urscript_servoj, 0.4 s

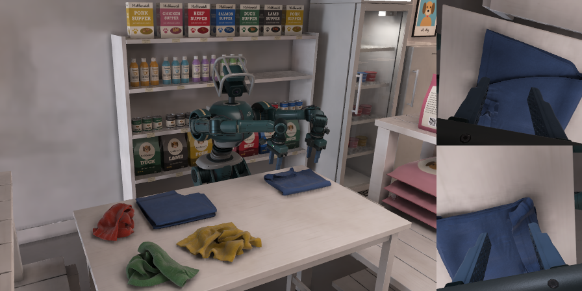R joints 104 12 -96 65 -68 98 -34, 510 -44 1012, -16 1 -99, -99 5 16, 50. L joints 102 29 -92 70 -77 104 -51, 528 188 1012, -15 2 -99, 99 -4 -15, 50. Torso joints 345. Base. Camera 1919 -1174 1723, -82 47 -33, 50 87 1
servoj([1.8236, 0.2035, -1.6812, 1.1304, -1.1882, 1.7116, -0.5896]) # right
rq_move(139) # right
servoj([1.7728, 0.5119, -1.6020, 1.2186, -1.3394, 1.8229, -0.8823]) # left
rq_move(139) # left
set_torso([0.345])
set_base([0.000, 0.000, 0.0000])

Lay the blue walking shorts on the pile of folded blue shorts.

servoj([1.8256, 0.2056, -1.6805, 1.1369, -1.1874, 1.7116, -0.5849]) # right
rq_move(138) # right
servoj([1.7736, 0.5152, -1.6014, 1.2240, -1.3391, 1.8227, -0.8799]) # left
set_base([0.084, 0.002, -0.0001])
